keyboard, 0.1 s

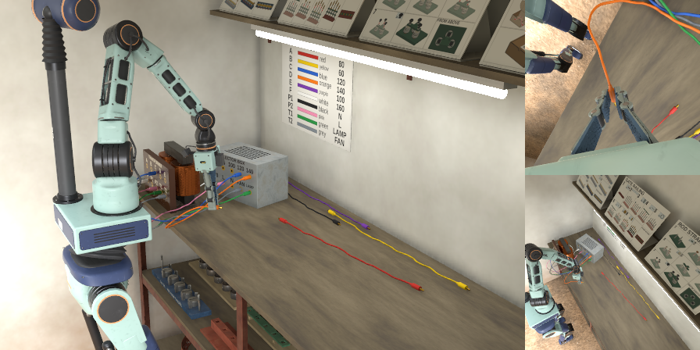R -166 837 2246, 9 100 -2, 24 0 97, 12. Base. Camera 966, 0 31 95, 100 1 0

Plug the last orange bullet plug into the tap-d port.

> a21 r4 w18 q3 x12
